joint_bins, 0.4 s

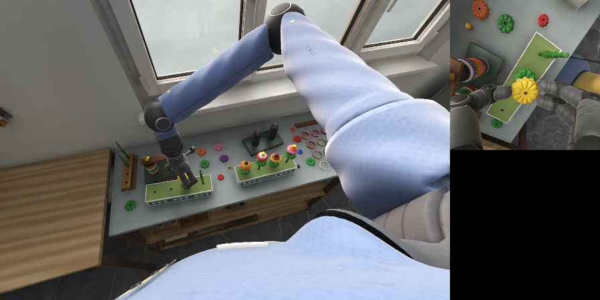R joints 88 13 -115 116 -68 -13 -14, 539 60 899, 0 1 -100, -91 -42 -1, 44, tips 0 -34 158, 15 33 160, -15 32 160. Torso joints 847. Base. Head -15 55. Camera 127 -22 1652, 55 -15 -82, -26 -97 0

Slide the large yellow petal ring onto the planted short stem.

128 128 128 128 128 128 128 49 128 128 128 128 128 128 128 128 128 128 128 128 128 128 128
